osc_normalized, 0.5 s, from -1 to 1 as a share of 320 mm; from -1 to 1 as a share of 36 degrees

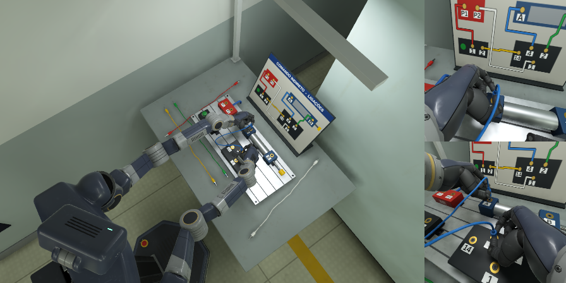R 667 165 54, -8 62 -78, 99 13 0, 2, tips 18 34 107, 19 57 108, 7 45 63, -10 43 56, -22 42 51. L 774 228 84, 32 -57 -76, -88 -47 -2, 2, tips 18 -35 106, 18 -58 108, 6 -45 63, -10 -43 56, -22 -42 51. Base. Camera 313 -200 1382, 18 34 -92, 83 -56 -4

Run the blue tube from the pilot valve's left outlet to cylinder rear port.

[0.000, 0.000, 0.000, 0.000, 0.000, 0.000, 1.00, 0.000, 0.000, 0.000, 0.000, 0.000, 0.000, 0.000, 0.000, 0.000, 0.000, 0.000, 0.000, 0.000, 0.000, 0.000, -0.008, -0.002, -0.040, 0.000, 0.000, 0.000, 1.00, 0.000, 0.000, 0.000, -0.001, 0.003, -0.001, 0.000, 0.000, 0.000, 0.000, 0.000, 0.000, 0.000, 0.000, 0.000, 0.000, 0.000, 0.000]
